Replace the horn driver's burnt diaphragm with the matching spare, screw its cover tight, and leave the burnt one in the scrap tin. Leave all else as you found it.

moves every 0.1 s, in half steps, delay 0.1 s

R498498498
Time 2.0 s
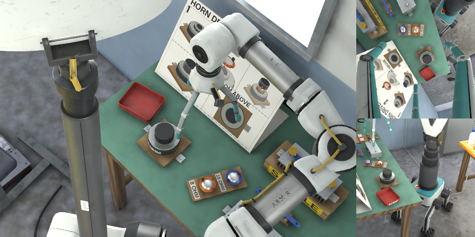C561 R527841446500600500402500519175t500404700i583548700m417548700e593782388

R490504502t500506500i495497500m505497500
R478516508500502500500t500512500i490494500m510494500
R458536519t500512500i490494500m510494500
R439558529500504498500t500511500i491495500m509495500
R423576537500506498500t500511500i490495500m510495500
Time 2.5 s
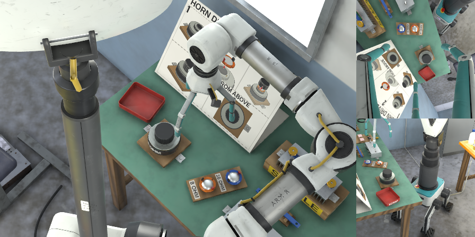C561 R525843447500600500402500519157t500415700i573542700m427542700e592782391

R417586540502506500500t500511500i490495500m509495500
R419592538502506500500t500511500i491495500m509495500
R427598535502506500500t500511500i491494500m509494500
R439602527502506500500t500511500i491494500m509494500
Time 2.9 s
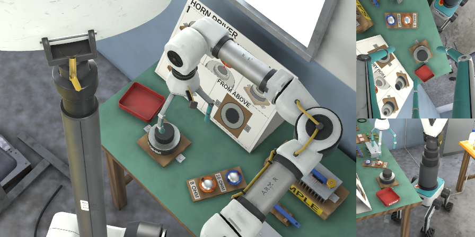C561 R512857454501600500403501522130t500430700i562536700m438536700e583786402

R452604519502506502500t500511500i490494500m510494500e471542537
R468592511t500511500i490494500m510495500
R482574506502504502500t500501500i498499500m502499500
R492548502t500510499i487493499m513493499
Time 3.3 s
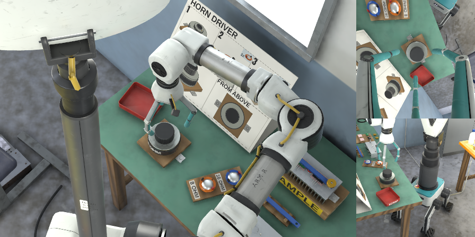C561 R504874458500600500403500526101t500444700i549528700m450529700e577792409

R496524500500502500500t500503500i498499500m502499500
Rt500507499i492495499m508495499
Rt500497500i503502500m497501500
Rt500498500m498501500
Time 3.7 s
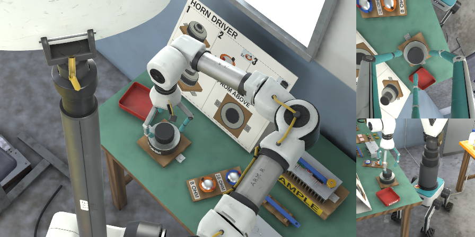C561 R503881459500600500404500527087t500450699i543525699m457525699e577795411

hold
R498498498
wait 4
R496496498
hold
hold
hold
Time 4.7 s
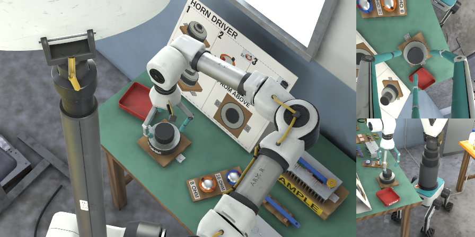C561 R503881458500600500404500527091t500448699i544526699m455526699e576795411

R498514496500502500500t500503500i497498500m503498500
R498532496500504500500t500505500i496497500m504498500
R500550494500506500500t500505500i496497500m504498500
R500556496500506500500t500505500i496497500m504498500
R498550496500506500500t500505500i496498500m504498500
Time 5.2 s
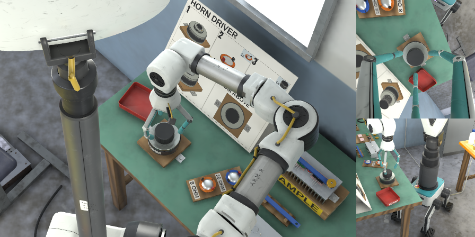C561 R503885458500600500404500529082t500453699i541523699m459524699e577797411

R498538498t500505500i496498500m504498500
R498522498t500505500i496498500m504498500
R498508498502502500500t500505500i496498500m504497500
R498502498t500505500i496498500m504497500
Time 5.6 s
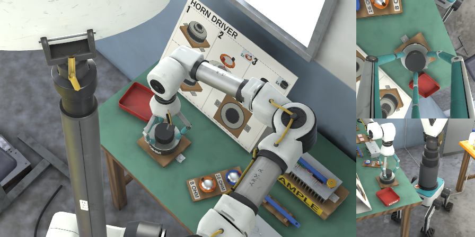C561 R503892458500600500405500531071t500459699i537521699m463521699e576801412

Rt500505500i496498500m504497500
Rt500505500i496498500m504498500
Rt500505500i496498500m505498500
Rt500499500i496498500m505498500
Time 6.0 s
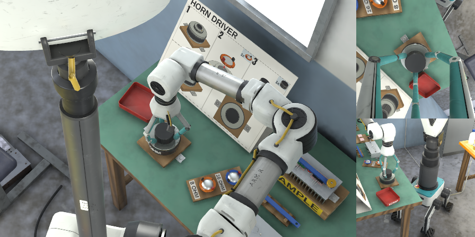C561 R503893458500600500405500532060t500465699i532518699m468518700e577801412

Rt500499500i496497500m505497500
Rt500501500i500499500m501499500
Rt500513497i486492496m514492496
R498498498500490500500t500525493i472484490m529484490
R498498498500470500500t500532490i461478485m540478484
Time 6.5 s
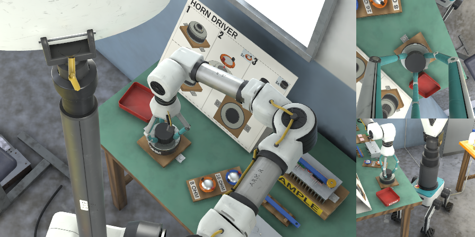C561 R503893458500600500405500532053t500467699i528516699m471516699e577801412

R496496498500440500500
R496496500500406500500i464476485
R496496500500380500500i467473486m541483485
R496496502500366500500i468473486m542484485e498504502
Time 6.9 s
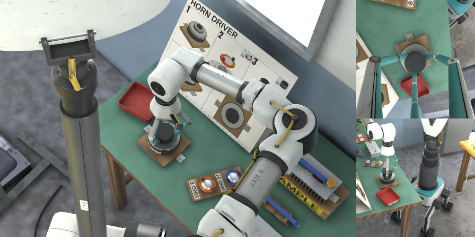C561 R503893458500600500400500496052t500468698i525519699m470514699e577802412

R496496500500362498500
R496496498500360498500
R496496498500360500500i463477485m538480485
R496496496500360500500
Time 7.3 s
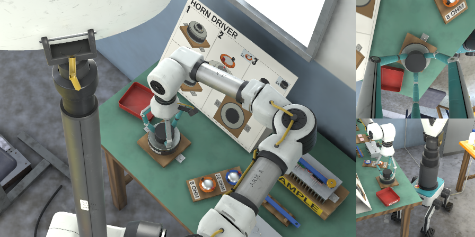C561 R503893458500600500432500427052t500468698i528516699m473517699e577803412

R498496496500360500500
R496496496502360500500e504506498
R496496496502360500500
R498496498500360500500
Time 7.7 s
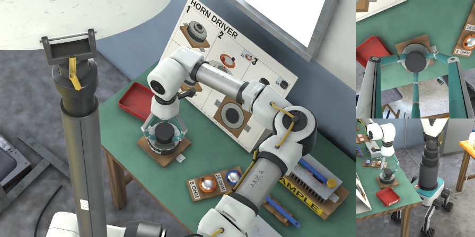C561 R503893458500600500505500400052t500468698i528516699m473517699e577805412

R498496498500360500500
R498496498500360500500e502506498
R498496498500362500500
R498496498500362500500
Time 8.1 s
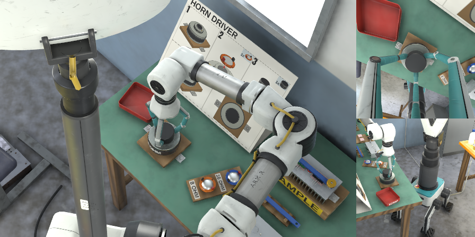C561 R503893458500600500575500434052t500468698i528516699m473517699e577806412

R498496498500362500500i462478485m537478485
R498496498500360500500
R498496498500360500500e506504496
R498496498500360500500
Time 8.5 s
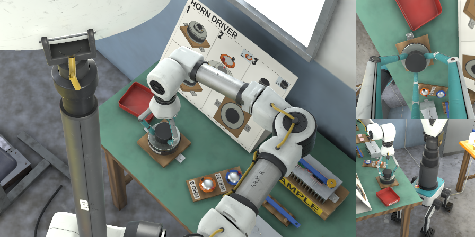C561 R503893458500600500600500508052t500468698i528517699m472516699e577806412

R498496498500360500500
R498496498500362500500
R498496498500362500500e506504496
R498496498500362500500
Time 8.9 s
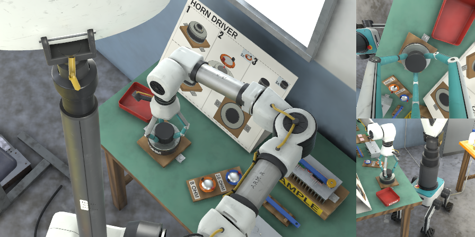C561 R503893458500600500564500577052t500469698i528517699m472516699e578807412

R498496498500360500500i463476484m539480485
R498496498500360500500
R498496498500360500500e500504500
R496496498500360500500
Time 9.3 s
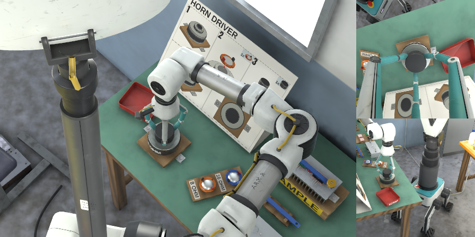C561 R503893458500600501490499599052t500468698i528516699m473517699e578808411

R496496498500384498500i463477485m538479485
R496496498500428498500
hold
R496496498500490500500i462477484
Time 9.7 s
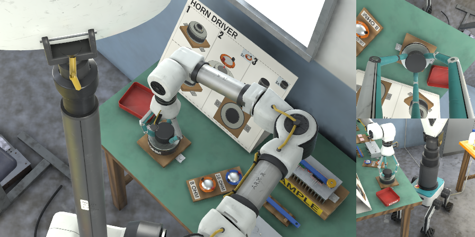C561 R503893458500600501436500577052t500468698i528516699m472517699e578808411

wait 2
Rt500522494i471482490m530485490
Rt500508499i490494498m510495498
Rt500499500i501500500m499500500
R496498498500510500500t500499500i501501500m499501500
R498498498500548500500t500499500i502501500m499501500
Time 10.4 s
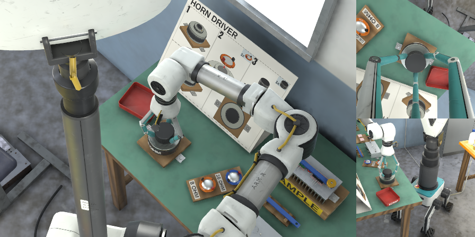C561 R503892458500600500434499575054t500467699i528517699m471517699e578808411

R498498498500592500500t500499500i502501500m499501500
R498498498500626500500t500497500i503502500m497501500e500496500
R498498498498640500500
R498498500500644500500i502501500
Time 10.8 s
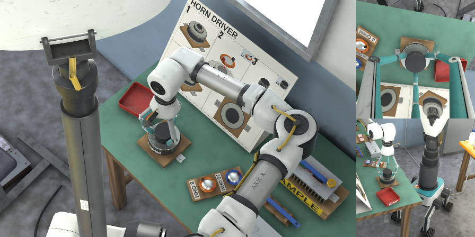C561 R503892458500600500469499595059t500464699i531518699m469519699e578808411

R500498500500646500500t500499500
R500498500500646500500i502500500e502496498
R498498498500646500500t500499500m499500500
R498498498500646500500t500499501
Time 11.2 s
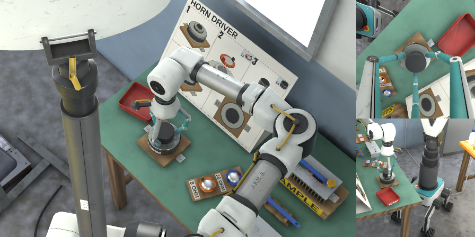C561 R503892458500600500550500587063t500462699i533519699m467519699e578807412

R496498498500646500500
R498498498500644500500e502496498
R498498498500644500500
R498496498500646500500
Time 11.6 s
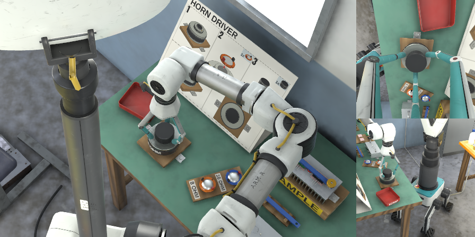C561 R503893458500600500598500521065t500461700i534519699m466519699e578807412

R498498498500646500500
R498498498500646500500e498494500
R498498498500646500500
R498496498500646498500
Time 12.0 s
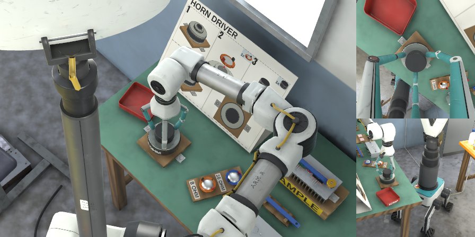C561 R503893458500600500582500442065t500461700i534519699m466519699e578806412

R498496500500646498500
R498498500500644500500
R498498500500644500500e502494498
R498498498500646500500
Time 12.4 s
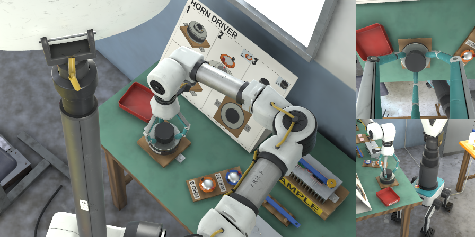C561 R503892458500600500512500401065t500461700i534519699m466519699e577805412

R498498498500646500500
R498498498500646500500
R498498498500644500500e498490500
R498498498500646500500
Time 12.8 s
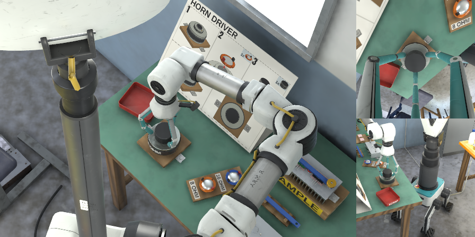C561 R503892458500600500434500425065t500461700i534519699m466519699e577803412

R498498498500646500500
R498498498500646500500
R498498500500638500500
R496498500500598500500
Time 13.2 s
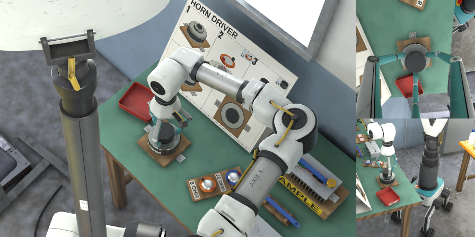C561 R503892458500600500400500498065t500461700i534519699m466519699e577802412

R496498500500554500500
R498498498
hold
hold
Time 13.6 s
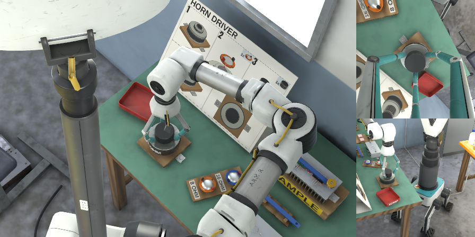C561 R503892458500600500408500540065t500461700i534519699m466519699e577801412

hold
Rt500505500i496498500m504498500
hold
R498498498500496500500t500505500i496498500m504498500
R498498498500486500500t500506500i496498500m504498500
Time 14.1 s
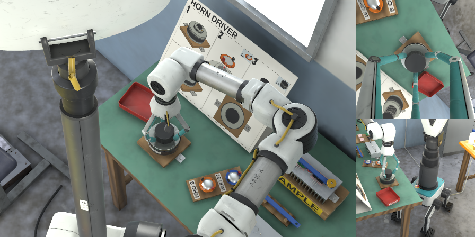C561 R503892458500600500409500541059t500465700i531518699m469518699e577801412

R498496498500448500500t500501500i496498500m501500500
R496496500500406500500t500501499i500499500e498504502
R496498500500374500500t500511497i489493497m513493497
R498498500500360498500t500521494i478487493m525486492
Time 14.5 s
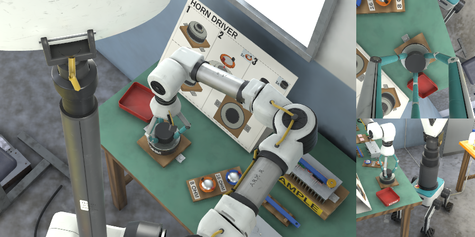C561 R503892458500600500402500518056t500466700i529517700m469517700e577802412

R498496498500356500500t500528492i469482489m533482489
R496496498500354500500
R496496498500356500500t500526493e504506498
R496496498500356500500m531482489
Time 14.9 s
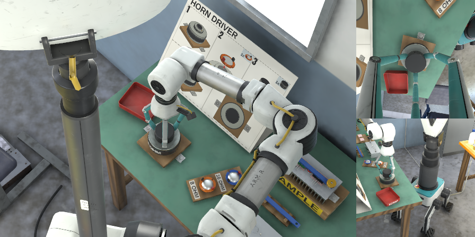C561 R503893458500600500419500441052t500468699i528516699m471516699e577803412

R496496498500354500500
R496496496500354500500
R496496496500354500500
R496496496500356500500e502504498
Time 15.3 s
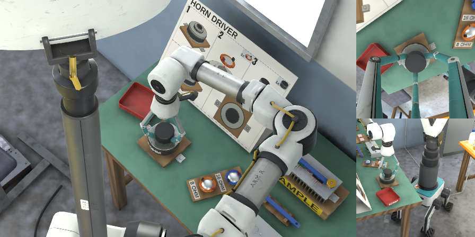C561 R503892458500600499489499401052t500468699i528516699m472516699e577804412

R496496496500354500500
R496496496500354500500
R496496496500354500500
R498496496500356500500
